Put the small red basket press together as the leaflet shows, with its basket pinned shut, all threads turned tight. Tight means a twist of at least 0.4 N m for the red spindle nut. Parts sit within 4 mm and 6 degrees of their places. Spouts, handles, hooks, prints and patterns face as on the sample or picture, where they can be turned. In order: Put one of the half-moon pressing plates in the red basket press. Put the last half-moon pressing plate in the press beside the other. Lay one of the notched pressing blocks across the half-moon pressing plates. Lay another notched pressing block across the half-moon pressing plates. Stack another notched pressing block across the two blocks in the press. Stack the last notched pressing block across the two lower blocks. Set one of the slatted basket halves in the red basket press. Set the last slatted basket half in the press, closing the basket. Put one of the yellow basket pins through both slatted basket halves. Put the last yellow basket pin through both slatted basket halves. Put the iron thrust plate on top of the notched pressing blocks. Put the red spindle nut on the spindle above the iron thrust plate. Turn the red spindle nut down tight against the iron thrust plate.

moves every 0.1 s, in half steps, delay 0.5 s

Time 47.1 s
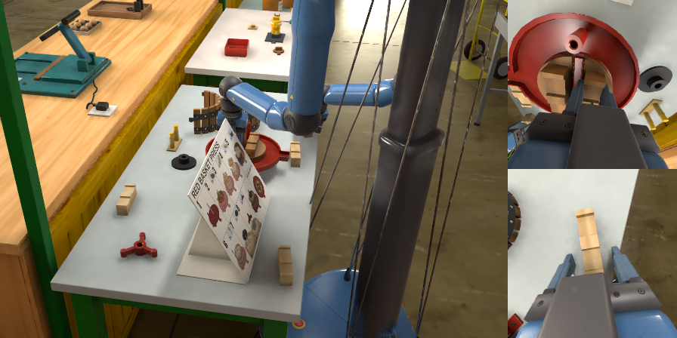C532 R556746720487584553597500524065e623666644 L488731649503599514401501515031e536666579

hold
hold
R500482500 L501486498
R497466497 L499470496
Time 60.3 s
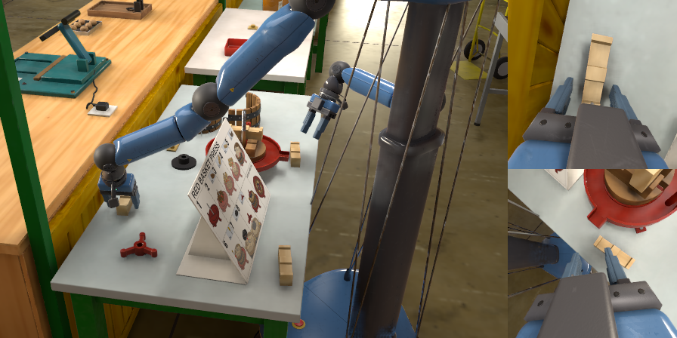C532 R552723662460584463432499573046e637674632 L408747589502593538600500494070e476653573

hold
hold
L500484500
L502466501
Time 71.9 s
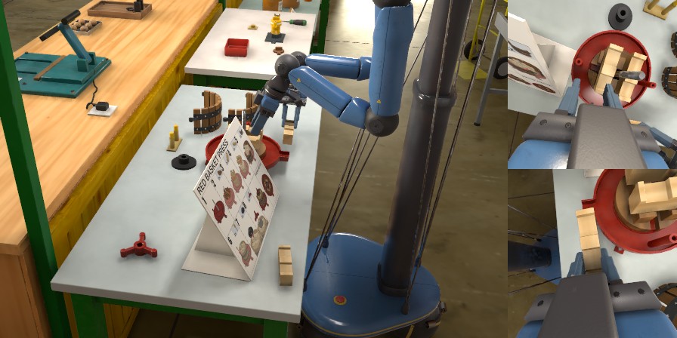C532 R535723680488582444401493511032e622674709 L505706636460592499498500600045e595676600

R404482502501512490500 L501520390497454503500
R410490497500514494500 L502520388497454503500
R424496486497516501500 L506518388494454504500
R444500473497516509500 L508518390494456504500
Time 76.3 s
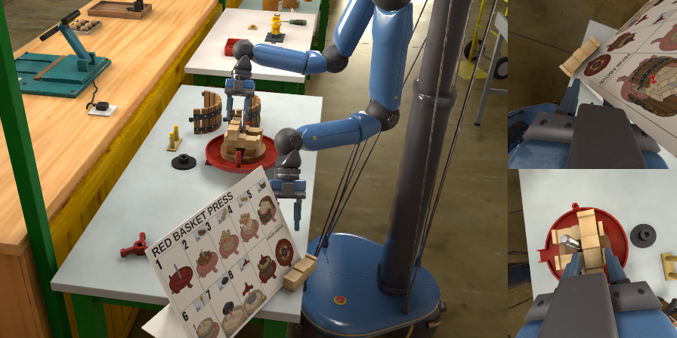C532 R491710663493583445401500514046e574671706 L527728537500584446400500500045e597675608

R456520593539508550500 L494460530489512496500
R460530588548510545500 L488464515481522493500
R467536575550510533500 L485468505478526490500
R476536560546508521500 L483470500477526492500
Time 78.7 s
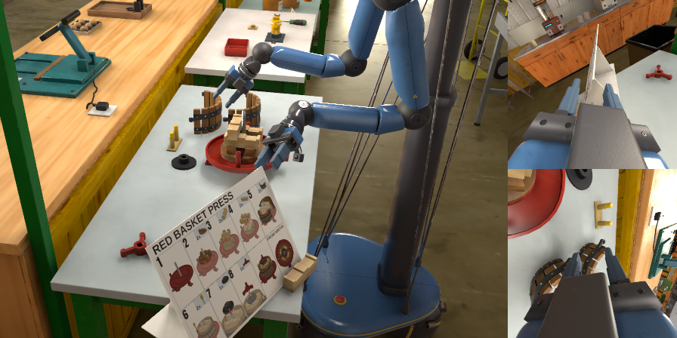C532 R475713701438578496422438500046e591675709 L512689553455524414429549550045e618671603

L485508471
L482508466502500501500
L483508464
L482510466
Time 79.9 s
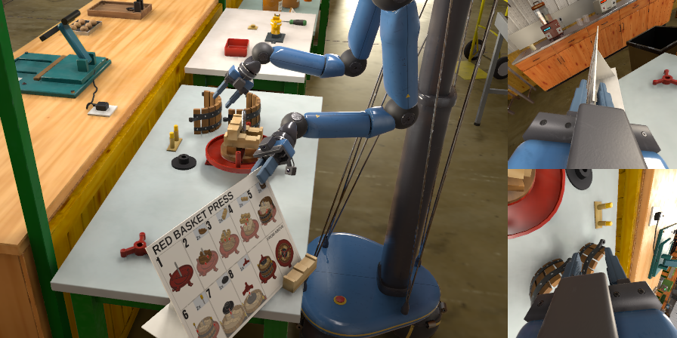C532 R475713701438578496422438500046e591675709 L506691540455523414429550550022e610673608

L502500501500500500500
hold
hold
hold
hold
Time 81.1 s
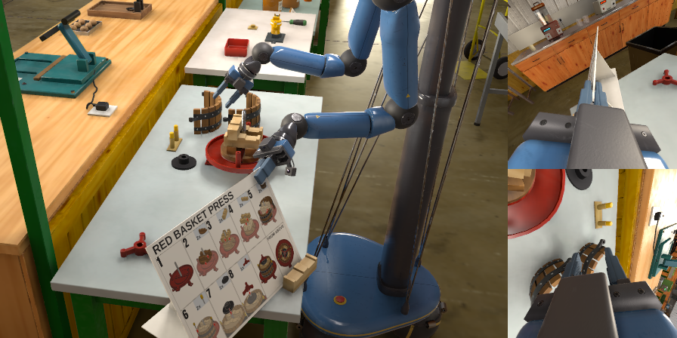C532 R475713701438578496422438500046e591675709 L506692540454523414429550550007e610673608

L490496541497496501500
L488496547499496502500
L486496550499494502500
L486498552497494501500
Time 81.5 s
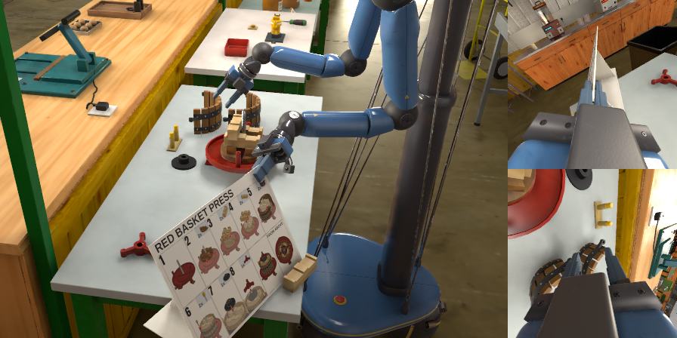C532 R475713701438578496422438500046e591675709 L505691544456523413428550549007e610673606

L485498554497494501500
L483496558497494501500
L483496560497494501500
L483498560497494501500
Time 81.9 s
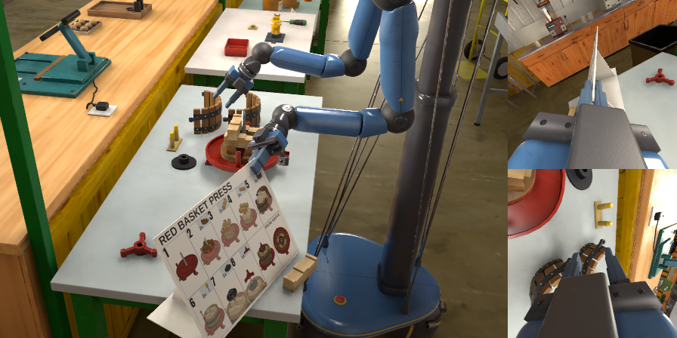C532 R475713701438578496422438500046e591675709 L503691552461523411426550546007e606674603

L483498558497494503500
L483496558497494501500
L483496558497492501500
L485498558497492501500
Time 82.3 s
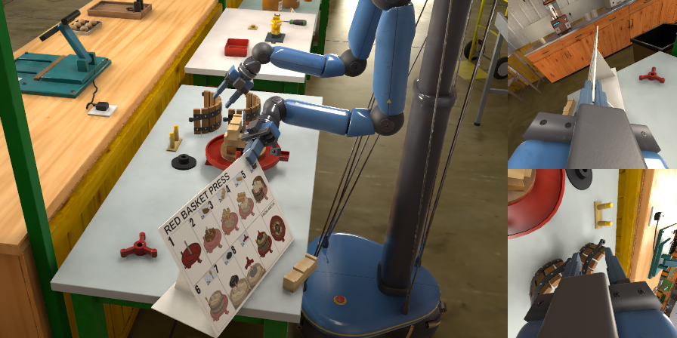C532 R475713701438578496422438500046e591675709 L500691564466523409424550541007e598675601

L484498556497494501500
L486498552497494501500
L488496547497494501500
L489498543497496501500
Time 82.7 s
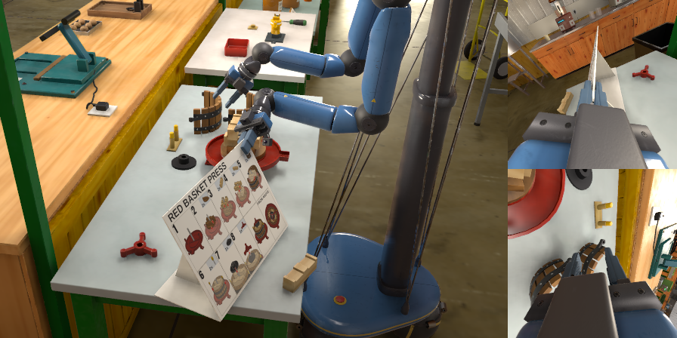C532 R475713701438578496422438500046e591675709 L496691578472523407421550536007e587676604

L490498541497496501500
L492498535497496501500
L492500529497496501500
L494500523
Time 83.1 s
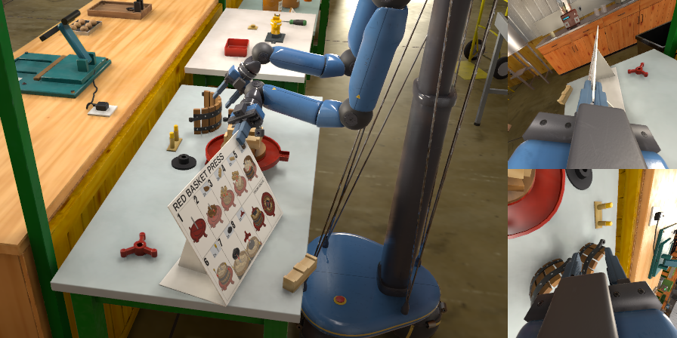C532 R475713701438578496422438500046e591675709 L492691590478524405419550531007e577675609

L496498516496498501500
L499500510
hold
hold
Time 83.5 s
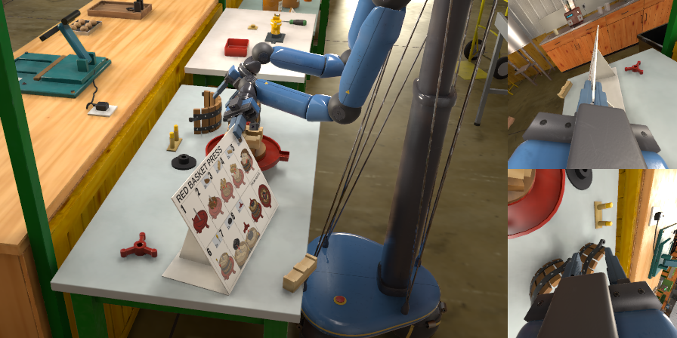C532 R475713701438578496422438500046e591675709 L490691599482524405418549528007e570673614

hold
L500498500497498501523
hold
hold
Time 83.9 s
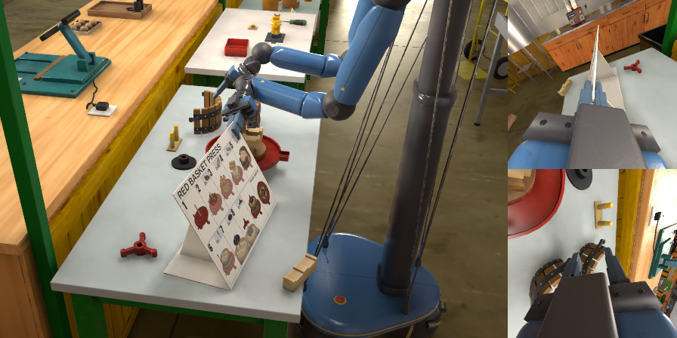C532 R475713701438578496422438500046e591675709 L489692603483523404418550526007e567672617

hold
hold
hold
hold
hold
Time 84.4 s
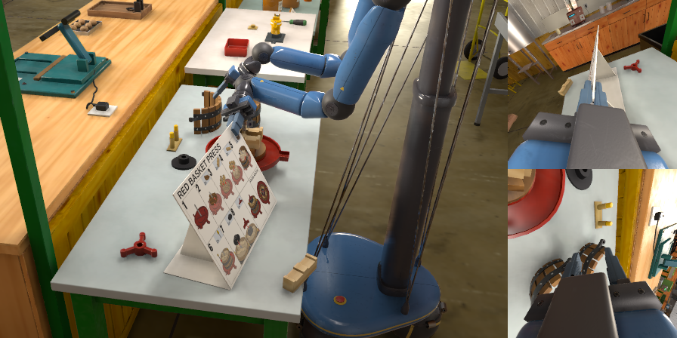C532 R475713701438578496422438500046e591675709 L489692603484523404417550526007e566672617

hold
hold
L493486502500500500540
L486470503
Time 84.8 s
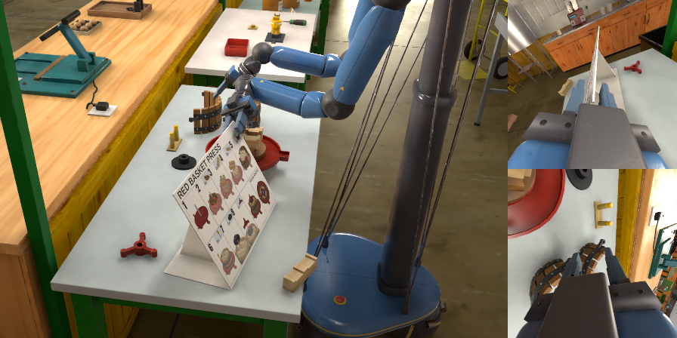C532 R475713701438578496422438500046e591675709 L489691603484522404417550525030e566672617

L478456507
L475448506502500501500
L492450482513500500500
L516456455526500499500
L536468434532500499500
L546480425534498500500
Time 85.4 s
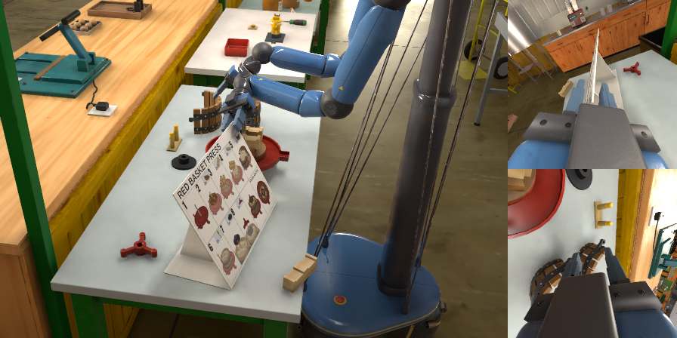C532 R475713701438578496422438500046e591675709 L487688603484522404417550525030e565672618

L548496419535498498500
L547508417535498498500
L547524417532498499500
L544536418530498498500
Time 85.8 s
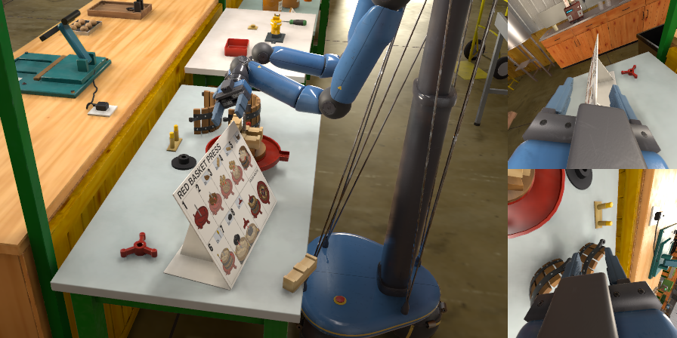C532 R474713702438578496422438500046e591675709 L486678599484532407417547530070e565672616

L544546418528498499500
L542552419526500499500
L541556421524500498500
L540556423526498499500
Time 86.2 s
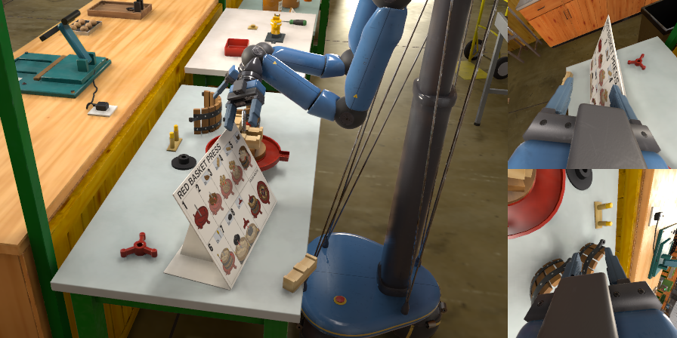C532 R475713701438578496422438500046e591675709 L496677582485556419418539542070e575675608

L542558426526498499500
L543558428526500499500
L548560432526500499500
L551562435525498501500
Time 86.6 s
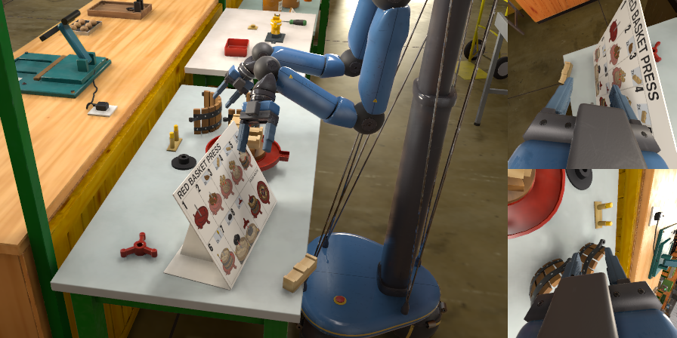C532 R475713701438578496422438500046e591675709 L505687564486573433418529549070e587676603

L555566441526498499500
L559568447528500499500
L563568450526500499500
L563566455525498496500
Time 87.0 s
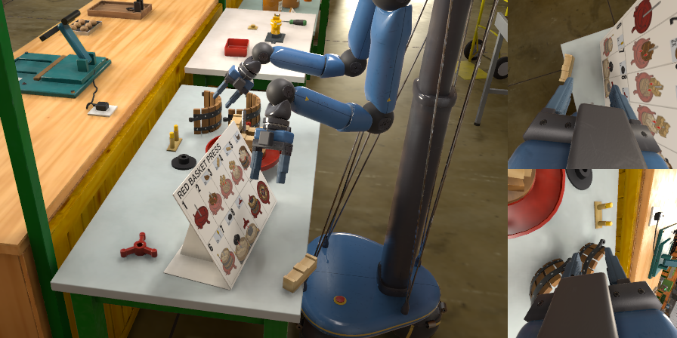C532 R475713701438578496422438500046e591675709 L515699547487585449418520553070e592676605

L556560463523498495500
L549550471519500494500
L535534479512500496500
L522520487508498496500
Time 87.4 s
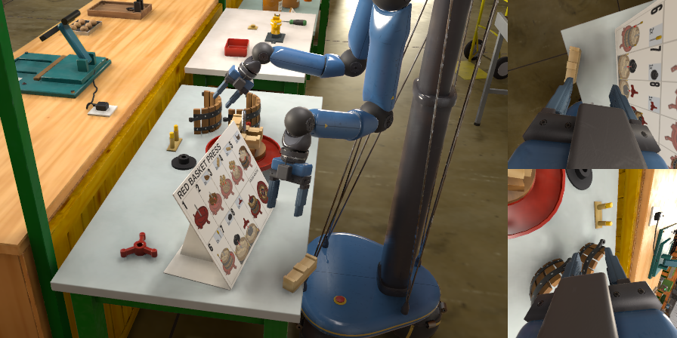C532 R475713701438578496422438500046e591675709 L527714534487594468417508556070e592676606

hold
L503500499
hold
hold
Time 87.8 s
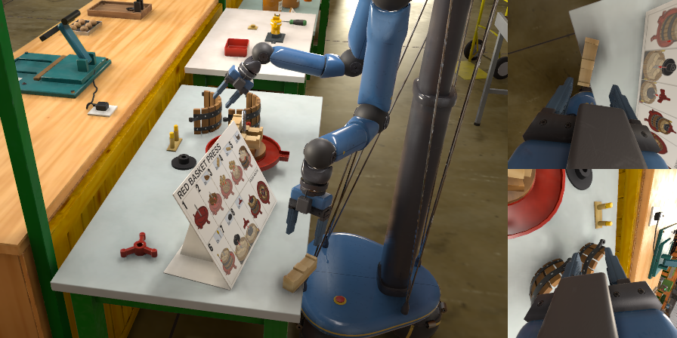C532 R475713701438578496422438500046e591675709 L539727526490598485417500556070e588676602

L498516499500502500500
L498532499500504500500
L498546499501506498500
L496556499
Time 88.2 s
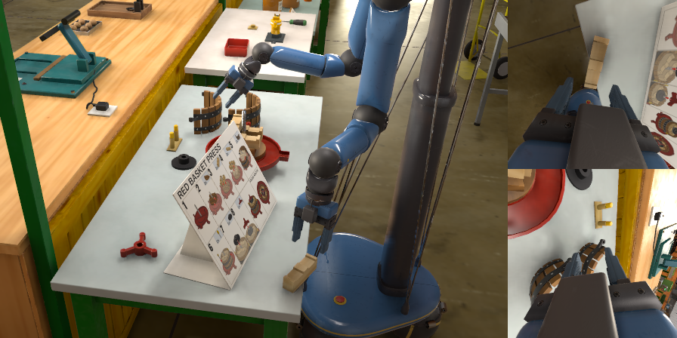C532 R475713701438578496422438500046e591675709 L542730524492599488417500555070e587676600

L497556497500502500500
L499550497
L499538497
L498524499
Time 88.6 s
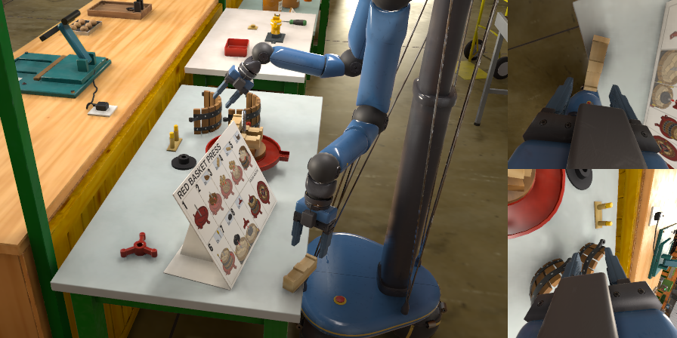C532 R475713701438578496422438500046e591675709 L542734524492599488418500557070e587676600

L500512500
hold
hold
hold
